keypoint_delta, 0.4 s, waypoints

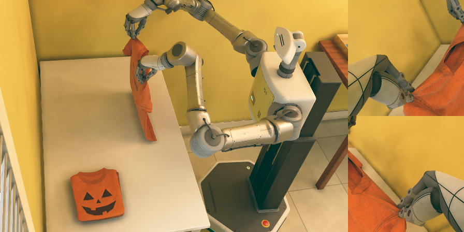R -44 1182 1595, -15 98 -9, -82 -18 -54, 0, tips 17 42 134, 26 52 135, 8 51 135, -11 52 132. L 19 1181 1316, -18 98 4, 96 18 -23, 0, tips 17 -42 135, 26 -54 136, 4 -51 135, -11 -51 132. Base. Camera 2365, 9 72 68, 99 -12 0

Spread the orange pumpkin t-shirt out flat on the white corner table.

R556439514501500499502500498t505537480i493479489m497488494r500501500 L556440511501499501502499504t506461479i493523488m501511494r500499500 B500500500
